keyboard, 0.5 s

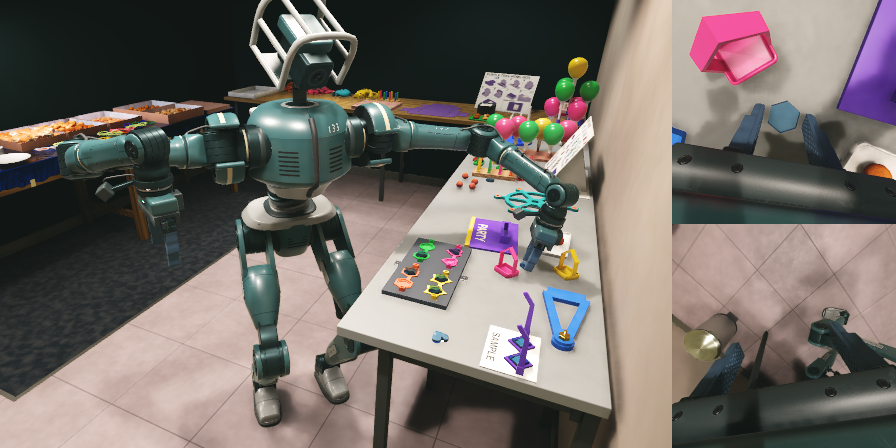R -336 430 802, 0 100 0, -58 0 81, 100. L 535 623 1098, -21 98 7, 30 0 96, 45. Base. Camera 1349, 0 42 91, 100 -1 0

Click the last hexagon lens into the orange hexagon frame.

L> x44
